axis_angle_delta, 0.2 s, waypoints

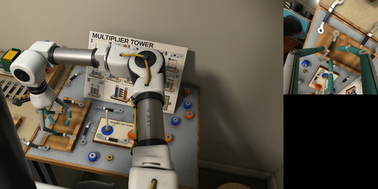R 414 177 71, 0 -15 -99, 100 -2 0, 44, tips 0 -28 199, 24 14 200, -25 14 200. Base. Camera -75 -163 870, 67 5 -74, 17 -98 9

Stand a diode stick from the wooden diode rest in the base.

position: -0.1 0.1 -1.5; rotation: 0.24 -0.14 0.96 1.0; gripper: 4.3; thumb: 0.0 0.0 0.0; index: 0.0 0.0 0.0; middle: 0.1 0.0 0.0
base: 0.0 0.0 0.0
